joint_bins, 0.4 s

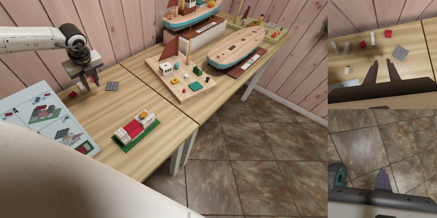R joints -17 9 10 28 -85 -3 -100, 73 -423 333, 19 -27 -94, -5 -96 26, 0. L joints 95 73 -114 90 -105 70 88, 464 540 825, 11 25 -96, 92 -40 0, 32. Torso joints 343. Base. Head 25 52. Camera 138 32 1305, 56 26 -79, 42 -91 0

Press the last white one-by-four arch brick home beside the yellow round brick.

128 128 128 128 127 128 129 0 117 124 116 80 126 92 92 65 128 128 128 128 128 128
